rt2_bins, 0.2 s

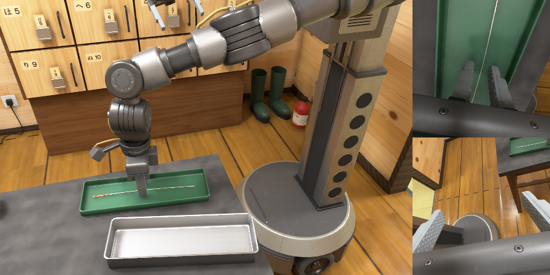R 481 -26 294, -24 75 -62, 97 13 -21, 110. L 669 333 18, 0 0 -100, -12 -99 0, 22. Camera 677 951 627, -21 -77 -61, -96 27 0

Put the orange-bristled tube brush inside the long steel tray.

0 128 128 128 128 128 128 0 128 128 125 128 128 128 204
